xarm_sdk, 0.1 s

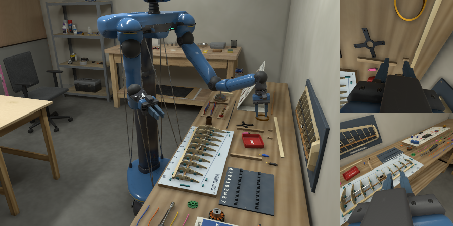R 467 -330 204, 94 0 -34, 0 -100 0, 23. L 666 275 90, 13 3 -99, 82 55 12, 40. Base. Camera 1448 -1096 752, -70 59 -40, 65 76 -2
right.set_servo_cartesian([466.9, -329.7, 204.0, 179.9, -70.2, 0.0])
right.set_gripper_position(208)
left.set_servo_cartesian([665.6, 274.8, 89.6, 173.0, 2.5, 123.5])
left.set_gripper_position(363)
base.move(0.0, 0.0, 0.0)

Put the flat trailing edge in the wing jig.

right.set_servo_cartesian([466.9, -329.8, 203.9, 179.8, -70.1, 0.0])
left.set_servo_cartesian([673.9, 327.6, 90.2, 172.9, 1.4, 124.0])
